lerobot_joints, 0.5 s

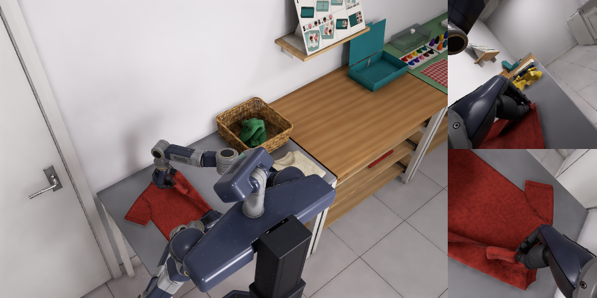R joints -14 80 -80 16 82 -81 -58, 604 -2 851, -2 -54 -84, 2 84 -54, 0, tips 15 39 125, 21 50 126, 5 50 125, -12 47 122, -28 49 109. L joints 70 34 -118 108 86 -40 -62, 290 -72 835, 2 -54 -84, -3 84 -54, 0, tips 14 -38 125, 22 -51 126, 2 -50 125, -13 -47 122, -28 -49 109. Torso joints 551. Base. Camera -525 524 2389, 55 -41 -73, -60 -80 0
{"right_j1.pos": -14.4, "right_j2.pos": 80.4, "right_j3.pos": -80.2, "right_j4.pos": 16.1, "right_j5.pos": 82.1, "right_j6.pos": -81.3, "right_j7.pos": -58.3, "right_grip.pos": 0, "right_thumb_x.pos": 14.7, "right_thumb_y.pos": 38.7, "right_thumb_z.pos": 124.5, "right_index_x.pos": 21.4, "right_index_y.pos": 50.4, "right_index_z.pos": 125.7, "right_middle_x.pos": 4.9, "right_middle_y.pos": 50.1, "right_middle_z.pos": 125.0, "right_ring_x.pos": -12.5, "right_ring_y.pos": 47.3, "right_ring_z.pos": 122.1, "right_little_x.pos": -27.7, "right_little_y.pos": 48.9, "right_little_z.pos": 109.3, "left_j1.pos": 69.6, "left_j2.pos": 34.2, "left_j3.pos": -117.9, "left_j4.pos": 108.5, "left_j5.pos": 85.5, "left_j6.pos": -40.1, "left_j7.pos": -62.4, "left_grip.pos": 0, "left_thumb_x.pos": 13.8, "left_thumb_y.pos": -37.7, "left_thumb_z.pos": 124.7, "left_index_x.pos": 21.6, "left_index_y.pos": -50.6, "left_index_z.pos": 125.8, "left_middle_x.pos": 1.6, "left_middle_y.pos": -49.5, "left_middle_z.pos": 125.4, "left_ring_x.pos": -12.5, "left_ring_y.pos": -47.3, "left_ring_z.pos": 122.0, "left_little_x.pos": -28.0, "left_little_y.pos": -48.8, "left_little_z.pos": 109.2, "t1.pos": 551.1, "forward.pos": 0.0, "left.pos": 0.0, "turn_left.pos": 0.0}

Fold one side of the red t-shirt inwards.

{"right_j1.pos": -22.6, "right_j2.pos": 80.1, "right_j3.pos": -80.1, "right_j4.pos": 3.9, "right_j5.pos": 81.5, "right_j6.pos": -79.7, "right_j7.pos": -61.9, "right_grip.pos": 0, "right_thumb_x.pos": 19.7, "right_thumb_y.pos": 73.6, "right_thumb_z.pos": 106.2, "right_index_x.pos": 18.7, "right_index_y.pos": 29.4, "right_index_z.pos": 115.5, "right_middle_x.pos": 5.0, "right_middle_y.pos": 40.9, "right_middle_z.pos": 119.8, "right_ring_x.pos": -12.5, "right_ring_y.pos": 47.3, "right_ring_z.pos": 122.1, "right_little_x.pos": -28.0, "right_little_y.pos": 48.4, "right_little_z.pos": 109.3, "left_j1.pos": 73.6, "left_j2.pos": 33.7, "left_j3.pos": -120.5, "left_j4.pos": 106.9, "left_j5.pos": 91.8, "left_j6.pos": -40.1, "left_j7.pos": -70.1, "left_grip.pos": 0, "left_thumb_x.pos": 20.0, "left_thumb_y.pos": -74.5, "left_thumb_z.pos": 105.4, "left_index_x.pos": 18.4, "left_index_y.pos": -27.7, "left_index_z.pos": 114.3, "left_middle_x.pos": 4.8, "left_middle_y.pos": -39.0, "left_middle_z.pos": 119.5, "left_ring_x.pos": -12.5, "left_ring_y.pos": -47.2, "left_ring_z.pos": 122.0, "left_little_x.pos": -27.9, "left_little_y.pos": -48.7, "left_little_z.pos": 109.2, "t1.pos": 551.2, "forward.pos": -0.1, "left.pos": -0.1, "turn_left.pos": 0.0}
